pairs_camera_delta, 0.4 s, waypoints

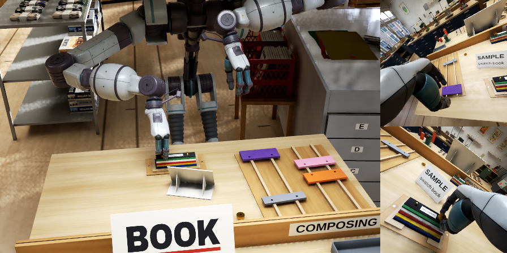R -103 99 1721, 2 87 50, 11 50 -86, 7, tips 16 39 154, 29 77 155, 9 55 87. L 175 -146 1747, 1 87 50, -49 -43 76, 38, tips 21 -29 153, 30 -87 155, 6 -87 155. Base. Camera 1022, -2 -86 -50

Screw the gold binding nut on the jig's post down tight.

R: position x=+0 y=-1 z=+0 rotation rx=-0.4 ry=+0.0 rz=+0.2 grip=+4 thumb thumb_x=+6 thumb_y=-4 thumb_z=-1 index index_x=-5 index_y=+5 index_z=+0 middle middle_x=+0 middle_y=+0 middle_z=+0 | L: position x=+0 y=+0 z=+0 grip=+1 thumb thumb_x=+0 thumb_y=+0 thumb_z=+0 index index_x=+0 index_y=+0 index_z=+0 | base forward=+0 left=+1 turn_left=+0.0
